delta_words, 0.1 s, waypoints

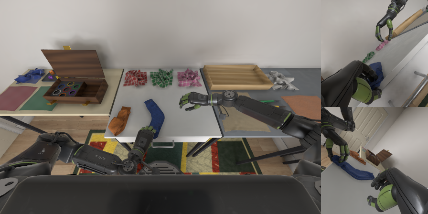R 138 510 352, -48 87 12, -85 -49 21, 24, tips 15 27 124, 21 66 125, 4 67 125, -13 67 122, -27 68 110. L -46 577 208, 16 86 48, -29 51 -81, 27, tips 15 -27 125, 21 -69 126, 4 -69 126, -13 -67 122, -28 -69 109. Base. Head 0 55. Camera 1362, 0 82 57, 100 0 0

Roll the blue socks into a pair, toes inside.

R right 0 cw 1 open 1t500499500i500500500m500500500r500500500l500500500 L up 3 tipnear 13 tipleft 5 close 8t499499500i500504499m500503499r501501500l500500500 B500500500 E499500
